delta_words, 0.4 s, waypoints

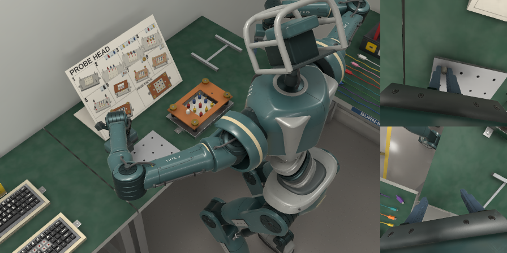R 295 1227 1356, 0 100 0, -100 0 8, 80. L -241 1327 915, 0 100 0, 68 0 74, 14. Base. Camera 1357, -1 78 62, 100 1 0

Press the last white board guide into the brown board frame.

R right 0 tipaway 0 L right 10 up 50 away 10 tipaway 0 close 14 B500500500
